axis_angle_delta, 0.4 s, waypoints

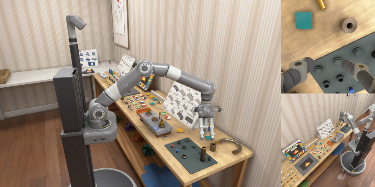R 716 -118 126, -2 -3 -100, -24 -97 4, 49, tips 0 -37 176, 30 124 158, 0 35 178, -30 123 158. Base. Camera 159 -1099 822, 14 91 -39, 99 -16 -1

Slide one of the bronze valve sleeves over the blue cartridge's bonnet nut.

position: 5.2 -6.6 -4.9; rotation: -0.04 -0.03 1.00 9.2; gripper: 5.0; thumb: 0.0 0.0 0.0; index: 0.0 0.2 -0.1; middle: 0.0 0.0 0.0; ring: 0.0 0.2 -0.1
base: 0.0 0.0 0.0
